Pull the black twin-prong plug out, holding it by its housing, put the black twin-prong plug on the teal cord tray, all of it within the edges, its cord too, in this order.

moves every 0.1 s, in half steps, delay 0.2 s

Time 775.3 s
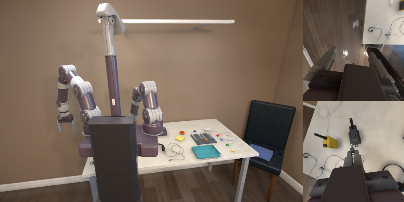C519 R441680585469588537576500565008e477574526 L337651528500600500600500499094e369536505

R493416471492502494500
R494428475492502494500
R495434477492502496500
R492428473492500496500
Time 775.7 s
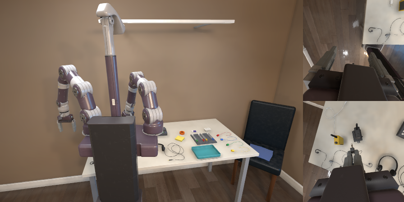C519 R439658579474591532577500563008e474549526 L336651528500600500600500499094e369536505

R493414471492502494500
R494402468493504492500
R490396468493504490500
R487396466491502490500
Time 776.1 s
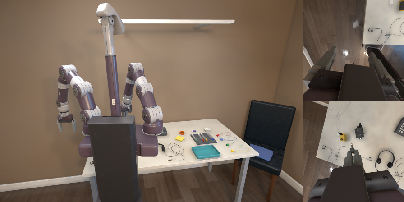C519 R437642574477593527578501562008e474534520 L336651528500600500600500499094e369536505

R485396467489502493500
R480394469495500497500
R478394471501498504500
R476394470507494510500
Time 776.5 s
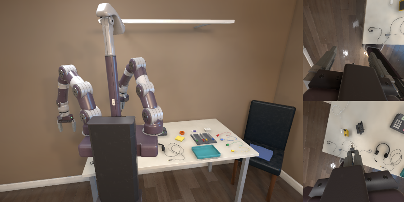C519 R434619567483596522579500561008e478526508 L337651528500600500600500499094e369536505

R471394469514490517500
R469392470517488520500
R466392471517488522500
R464394472517488522500
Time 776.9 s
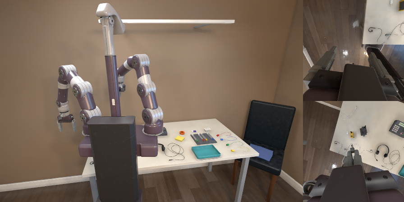C519 R427597561475593527577502564008e485521496 L337651528500600500600500499094e369536505

R464396472517488520500
R464396472517488520500
R464396472517490522500
R464394472517488522500
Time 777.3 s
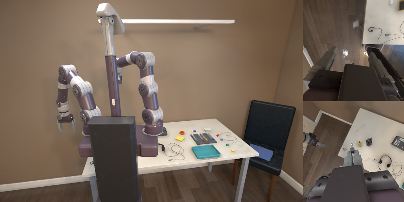C519 R420576556461585535571504570008e492518486 L337651528500600500600500499094e369536505

R464394472517488522500
R463394470517488522500
R463396470517488522500
R465396469517488522500
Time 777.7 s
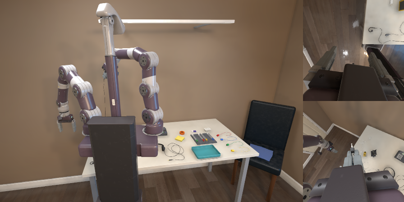C519 R411551549444571542563504577008e496518481 L337651528500600500600500499094e369536505

R465394469517488522500
R466396471517488522500
R469406474517490520500
R474422477514492517500
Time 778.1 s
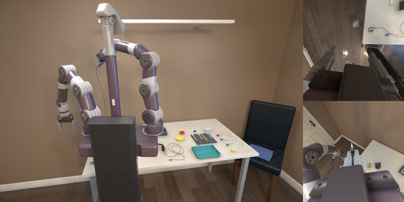C519 R402528542430556545556503583008e497518480 L337651528500600500600500499094e369536505

R480440483511492513500
R491462490
R499486496501498504500
hold
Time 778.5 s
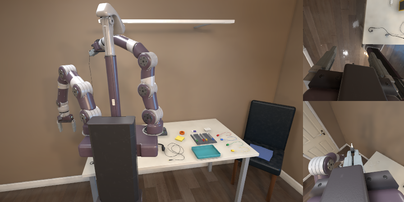C519 R396512538422543545551501586008e494518481 L337651527500600500600500499094e369536505

R504500499
hold
hold
hold
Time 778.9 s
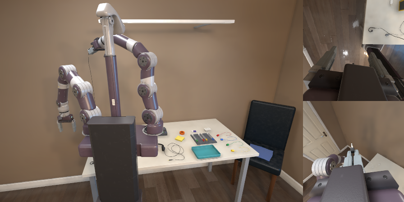C519 R395508537420541545549501587008e494518482 L337650528500600500600500499094e369536505

hold
hold
hold
hold
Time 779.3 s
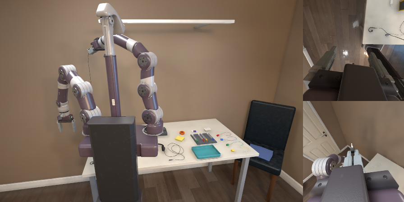C519 R395509537420541545549501587008e494518482 L336651527500600500600500499094e369536505

hold
hold
hold
hold
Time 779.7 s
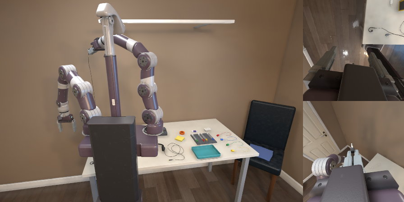C519 R395509537420541545549501587008e494518482 L337651528500600500600500499094e369536505

hold
hold
hold
hold
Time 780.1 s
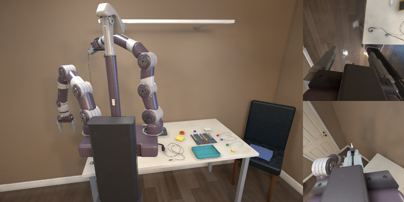C519 R395509537420541545549501587008e494518482 L337651528500600500600500499094e369536505

hold
hold
hold
hold
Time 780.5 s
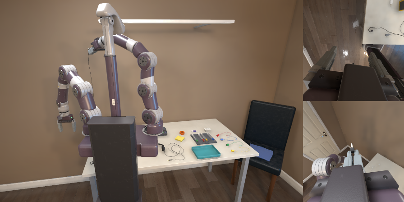C519 R395509537420541545549501587008e494518482 L337651528500600500600500499094e369536505

hold
hold
hold
hold
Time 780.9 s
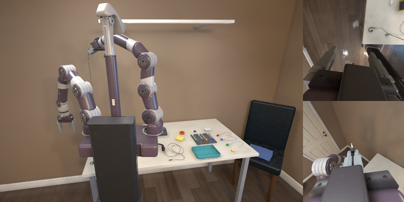C519 R395509537420541545549501587008e494518482 L337651528500600500600500499094e369536505

hold
hold
R504472499507500510500
R506444498512502519500
